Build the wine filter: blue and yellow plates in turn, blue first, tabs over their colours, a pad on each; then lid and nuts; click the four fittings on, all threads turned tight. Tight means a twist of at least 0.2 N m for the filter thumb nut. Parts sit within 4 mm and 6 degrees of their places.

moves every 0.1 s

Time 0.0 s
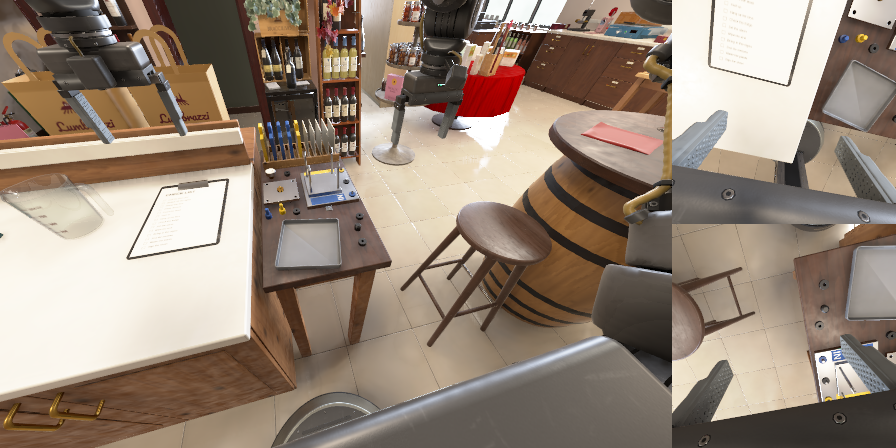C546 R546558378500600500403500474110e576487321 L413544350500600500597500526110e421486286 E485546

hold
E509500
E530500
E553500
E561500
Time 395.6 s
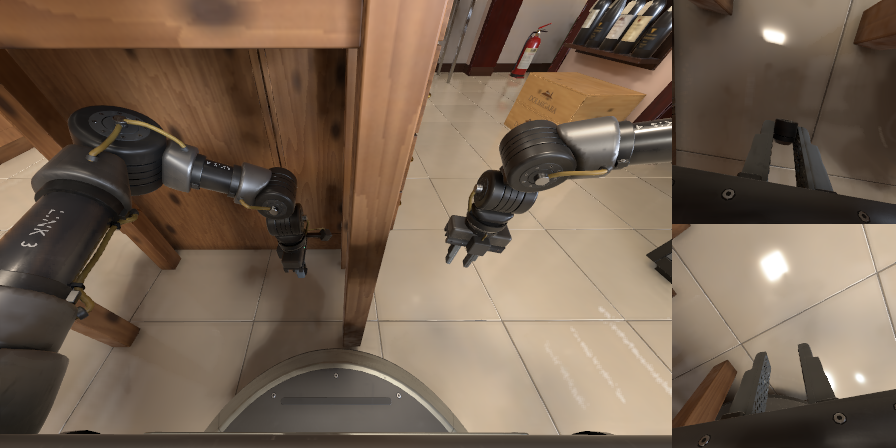C546 R573615332500600500597500475030e621518305 L474642341506600500498500400021e419540329 E500546

L501498498
hold
hold
hold
R501500500 L501500500 B498500501
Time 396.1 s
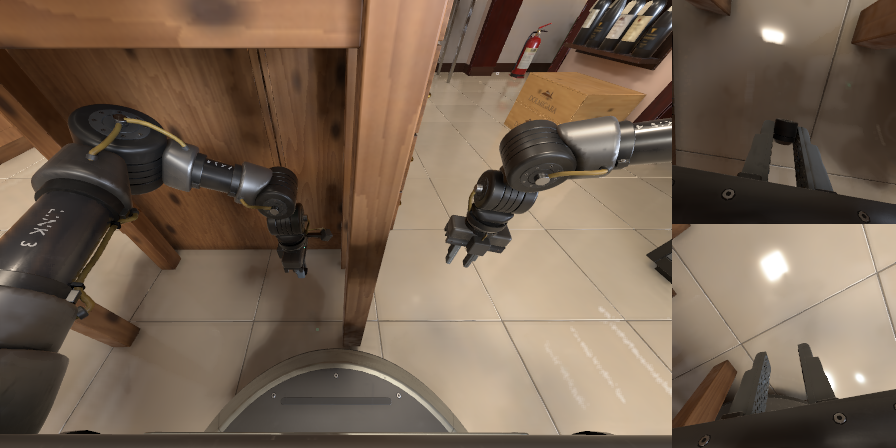C546 R573615332500600500597500475030e621518305 L474642341506600500498500400021e420540329 E500546

B490500502
B478500503
B466500504
B456500506
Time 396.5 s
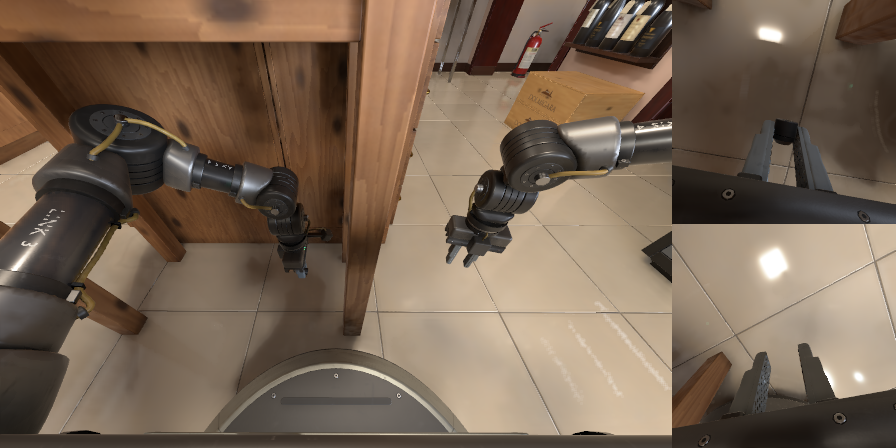C546 R574615332500600500597500475030e621518306 L474642341506600500498500400021e420540331 E500546

B447500508
B440499509
B434499509
B431499508
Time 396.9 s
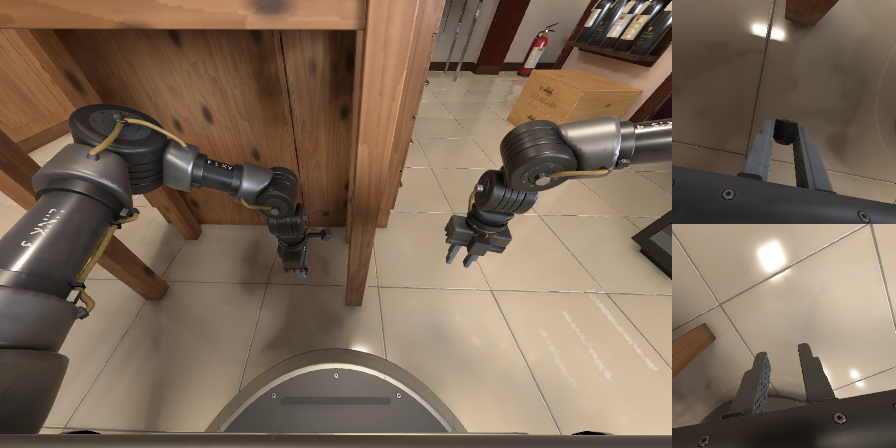C546 R574615332500600500597500475030e621518308 L474642341506600500498500400021e420540332 E500546

B430500507
B429500508
B433499509
B438499509
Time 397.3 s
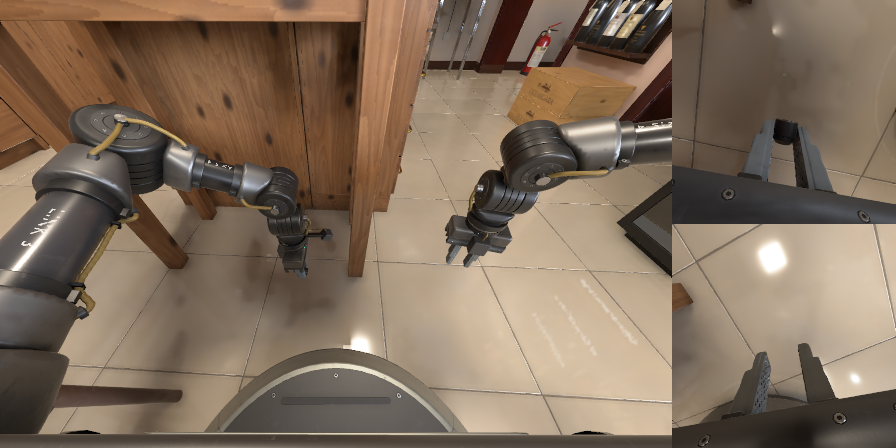C546 R574615332500600500597500475030e622518307 L474642341505600500498500400021e420540332 E500546

B444500507
B453500504
B463500505
B474500505
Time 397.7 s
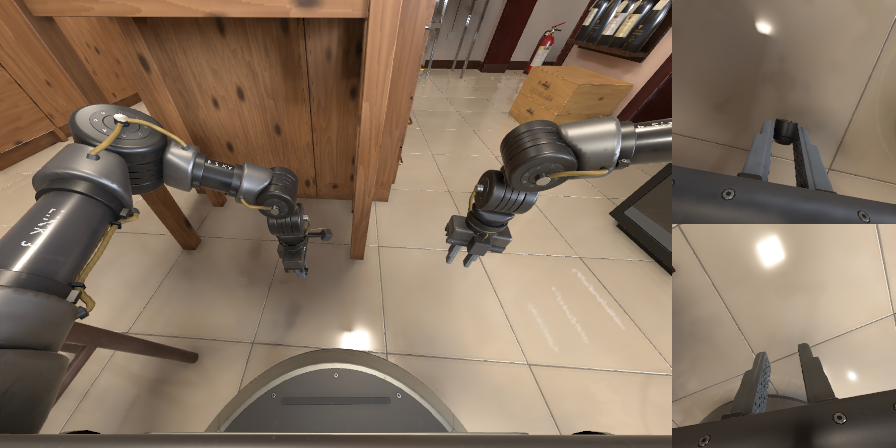C546 R574615332500600500597500475030e621518306 L474642341506600500498500400021e420540330 E500546

B486500502
R500500500
hold
hold
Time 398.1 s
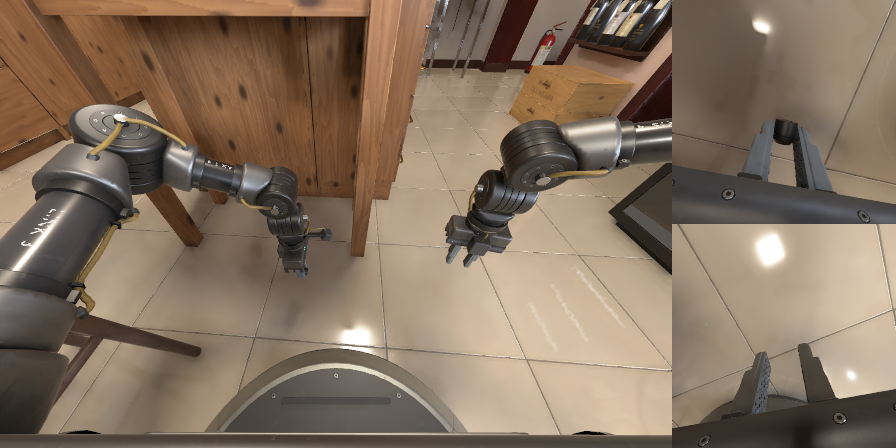C546 R574615332500600500597500475030e621518305 L474642341506600500498500400021e420540329 E500546

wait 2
R500498500 L500498500
R500495500e500495500 L500495500e500495500
R500491500e500491500 L500491500e500491500
R500488500e500487501 L500488500e500488500
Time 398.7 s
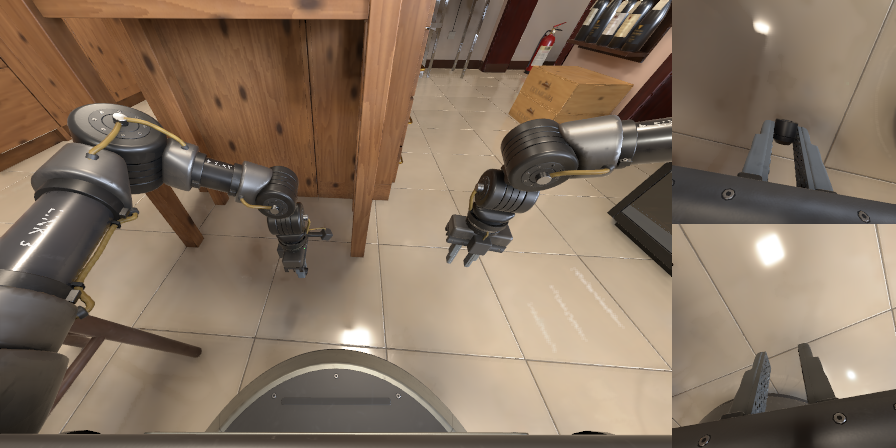C546 R574615332500600500597500475030e621518304 L474642341506600500498500400021e420539329 E500546

R500485500e500485500 L500485500e500485500
R500481500e500482500 L500481500e500481500
R500478500e500479500 L500478500e500478500
R500475500e500476500 L500475500e500475500
